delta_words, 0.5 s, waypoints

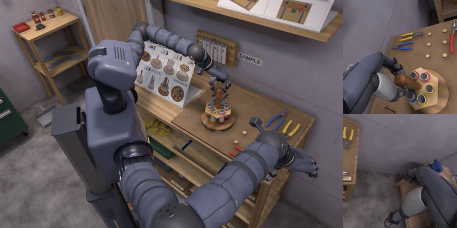R 289 697 421, 0 100 0, 96 0 27, 96, tips 15 -12 123, 21 106 124, 4 106 125, -13 107 122, -28 104 102. L 155 786 929, -1 100 0, -99 -1 12, 24, tips 15 -27 124, 24 -66 125, 6 -66 125, -10 -43 56, -22 -42 51. Base. Camera 1004, -6 70 71, 100 9 0

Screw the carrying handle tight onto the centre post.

R near 1 L right 1 near 1 cw 48 close 15t501486496i499508498m500506498r499500500l500500500 B500500500
